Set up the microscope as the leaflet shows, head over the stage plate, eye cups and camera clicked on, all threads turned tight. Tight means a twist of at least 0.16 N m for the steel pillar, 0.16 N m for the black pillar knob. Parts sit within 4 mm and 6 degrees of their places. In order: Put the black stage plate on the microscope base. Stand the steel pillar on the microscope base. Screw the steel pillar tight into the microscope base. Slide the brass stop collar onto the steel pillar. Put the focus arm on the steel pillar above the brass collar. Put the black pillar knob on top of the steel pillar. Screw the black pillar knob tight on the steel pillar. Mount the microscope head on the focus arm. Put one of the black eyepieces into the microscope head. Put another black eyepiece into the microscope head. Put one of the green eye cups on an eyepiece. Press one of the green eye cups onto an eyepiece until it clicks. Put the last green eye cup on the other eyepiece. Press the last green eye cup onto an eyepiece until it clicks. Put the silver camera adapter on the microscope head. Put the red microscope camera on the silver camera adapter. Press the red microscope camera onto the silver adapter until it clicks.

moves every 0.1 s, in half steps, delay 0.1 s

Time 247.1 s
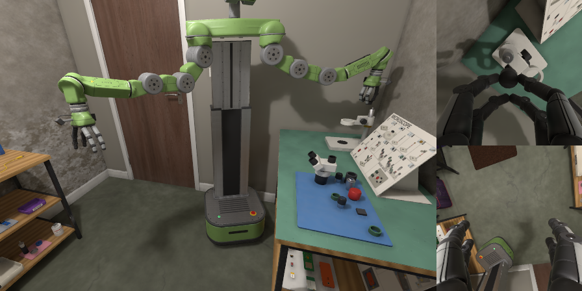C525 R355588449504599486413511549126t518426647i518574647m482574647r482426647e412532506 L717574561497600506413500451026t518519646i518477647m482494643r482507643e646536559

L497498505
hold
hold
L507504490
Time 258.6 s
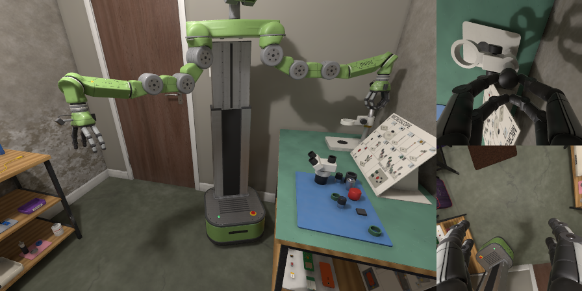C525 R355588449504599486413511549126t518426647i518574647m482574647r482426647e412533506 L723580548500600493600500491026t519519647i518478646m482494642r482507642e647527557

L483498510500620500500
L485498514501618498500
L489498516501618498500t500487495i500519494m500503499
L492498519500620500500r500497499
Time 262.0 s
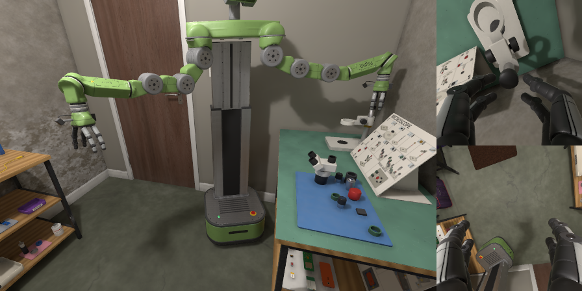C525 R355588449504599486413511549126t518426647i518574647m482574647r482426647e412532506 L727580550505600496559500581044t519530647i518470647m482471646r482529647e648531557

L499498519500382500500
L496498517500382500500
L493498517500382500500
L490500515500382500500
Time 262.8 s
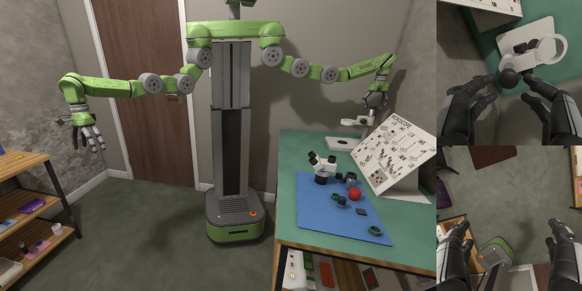C525 R355588449504599486413511549126t518426647i518574647m482574647r482426647e412532506 L725580556504600506413500549044t519530647i518470647m482471646r482529647e648534557

L483498500500386500500
L484498499499398502500
L487498498500418500500
L493500500500452500500
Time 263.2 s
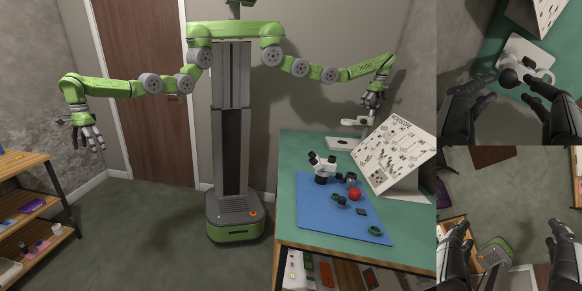C525 R355588449504599486413511549126t518426647i518574647m482574647r482426647e412532506 L722580556499600507402500480044t519530647i518470647m482471646r482529647e648534557

hold
L499498502
hold
Lt500497500i500503500m500502500r500497500
Lt500491500i500508500m500508500r500491500
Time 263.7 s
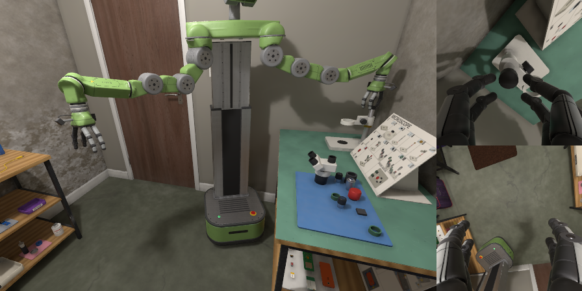C525 R355588449504599486413511549126t518426647i518574647m482574647r482426647e412532506 L721580556497600506412500452044t519530647i518470647m482471646r482529647e648534557

Lt500488500i500512500m500511500r500488500
Lt500496499i500506499m500506499r500494499
Lt500487495i500521492m500520493r500480492
Lt499476488i500535482m500532483r500468482
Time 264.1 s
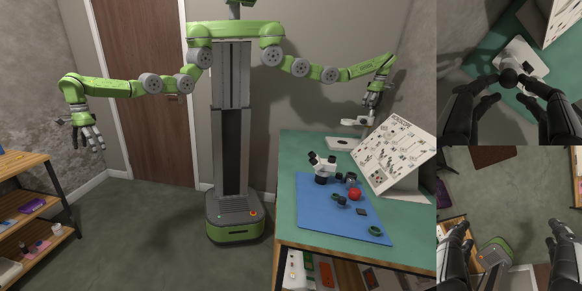C525 R355588449504599486413511549126t518426647i518574647m482574647r482426647e412532506 L721580556497600506412500453029t519521647i518476647m482479646r482520647e648534557

L499498502500504500500t499470485i500542476m500535479r500464478
L502496504500530500500t500472485i500541477m500523486r500477486
L505496506498560499500t500471486i500542477m500523487r500477487
L510496507498590499500i500541478m500522488r500478488
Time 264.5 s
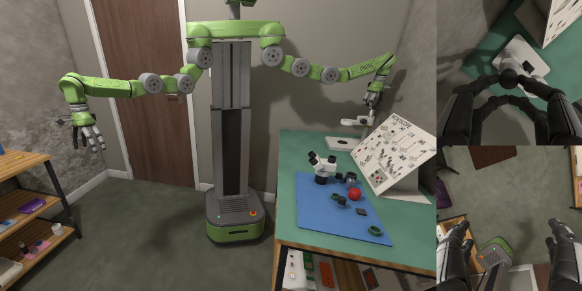C525 R355588449504599486413510549126t518426647i518574647m482574647r482426647e412532506 L721581556497600506408500460025t518519645i518479646m482494640r482504639e648534556

L512496503500608500500t500473487i500540479r500479488
L514496500500616500500t500474488i500539480m500521488r500480488
L514496497500618500500t500475489i500538481m500519489r500481489
L513496495498618499500t500476489i500536482m500518490r500482490
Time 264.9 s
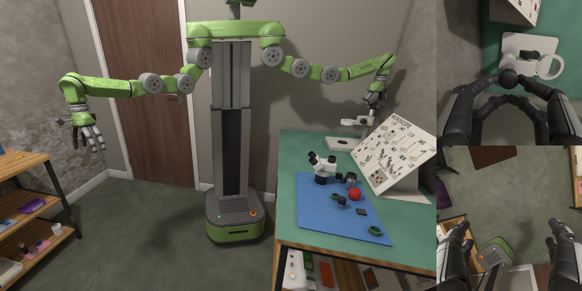C525 R355588449504599486413510549126t518426647i518574647m482574647r482426647e412532506 L724581557501600507402500520025t518519645i518478646m482494641r482504641e648533557

L511496491498618499500t500477490i500535483m500517491r500483491
L508496488500618500500i500534484m500516491r500485491
L505496486501620498500t500478491i500533485m500515492r500485492
L500496486499618497500t500479491r500486492
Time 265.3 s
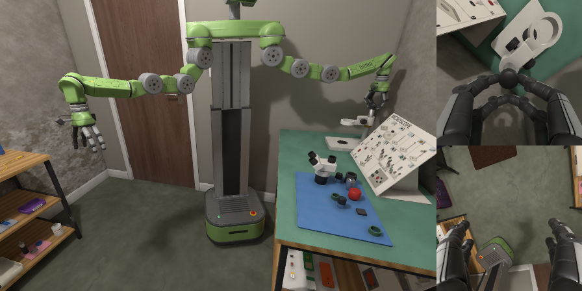C525 R355588449504599486413511549126t518426647i518574647m482574647r482426647e412532506 L727581555506600503449500586025t519519646i518478646m482494641r482504641e648532557

L497496486498618499500i499532486m500514493r500487493
L495496487500618500500t500480492i499531487m500513494
L492496487500618500500i499530487r500488494
L488498489500618500500t500481492i499530487m500512494r500489494
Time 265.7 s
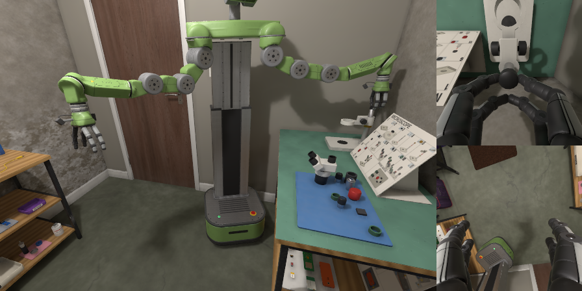C525 R355588449504599486413510549126t518426647i518574647m482574647r482426647e412532506 L728581551507600497531500595025t519519646i518478646m482494641r482504641e647531557

L484498491500618500500i499529488r500490495
L483498493500620500500t500482493i499528489m500511495
L482498498500620500500i499527489m500510495r500491495
L482496502500618500500i499527489
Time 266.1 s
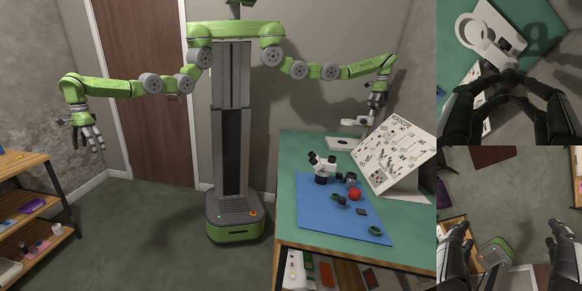C525 R355588449504599486413510549126t518426647i518574647m482574647r482426647e412532506 L725581548502600493595500530025t519520646i518479646m482494642r482505641e647529557

L482498505500618500500i499527489
L483498508500618500500t500483493i499526489m500509495
L483498510500618500500i499526489m500509496r500492496
L485498514500618500500
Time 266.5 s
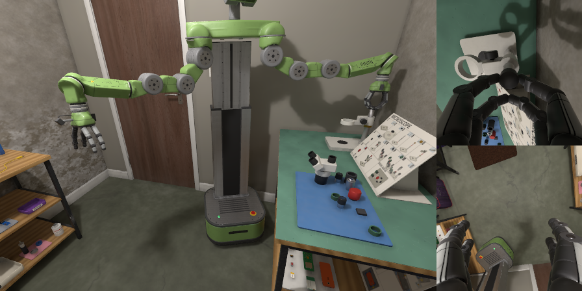C525 R355588449504599486413511549126t518426647i518574647m482574647r482426647e412532506 L721581548496600494586500449025t519520646i518479646m482494642r482505641e647525557

L489498516500620500500
L493498517500618500500
L495498518498616499500
L499496516498602499500
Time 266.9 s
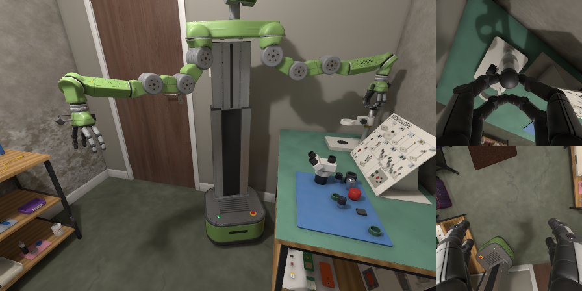C525 R355588449504599486413511549126t518426647i518574647m482574647r482426647e412532506 L719581551493600499518500402025t519520646i518479646m482493642r482505641e646520557

L500498514501582498500
L500498507501548498500
L499496504500518500500
hold
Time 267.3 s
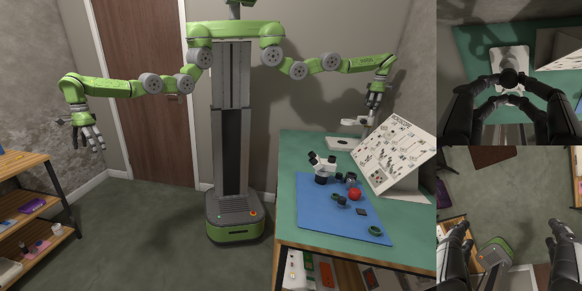C525 R355588449504599486413511549126t518426647i518574647m482574647r482426647e412532506 L719581554494600503461500408025t519520646i518479646m482493642r482505641e646516557

hold
hold
hold
L497496501
hold
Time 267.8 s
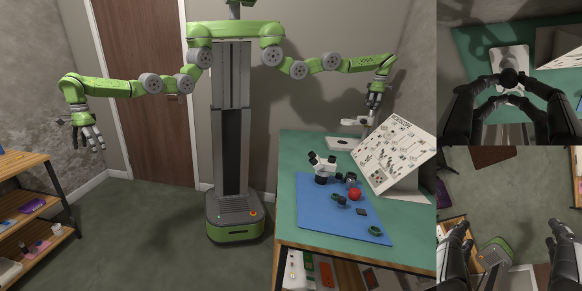C525 R355588449504599486413511549126t518426647i518574647m482574647r482426647e412532506 L719581554494600502461500408025t519520646i518479646m482493642r482505641e646516557

hold
Lt499487495i500520493m500507497r500494497
Lt500495499i500507498m500502499r500498499e498508499
Lt500501500i500499500m500499500r500501500
L499496502t500501500i500499500r500501500
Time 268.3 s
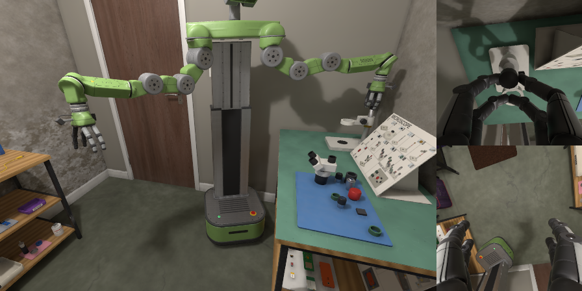C525 R355588449504599486413510549126t518426647i518574647m482574647r482426647e412532506 L719581554494600502461500408027t519520647i518477647m482493642r482506641e646516557

L499496502t500502500i500499500m500498500r500502500
L499498502500494500500t500502500i500499500m500498500r500502500
L499498502501458498500t500505499i500495499m500492501r500508501
L502500501503420495500t500507500i500492500m500484503r500517504
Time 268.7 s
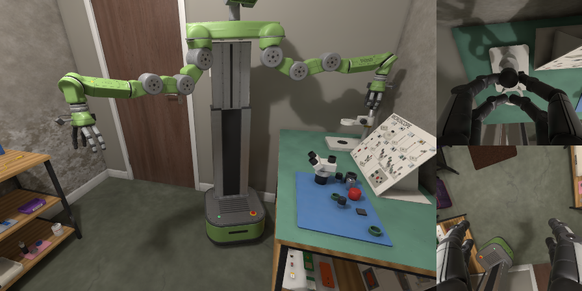C525 R355588449504599486413511549126t518426647i518574647m482574647r482426647e412533506 L719580554494600502462500408031t519523647i518475647m482491642r482508642e646517557

L504500501505400496500i500494500m500484504r500517504
L503500499505396496500i500499500m500488503r500513503
L504498501505396496500t499501500m500493502r500508502
L502502501503396495500
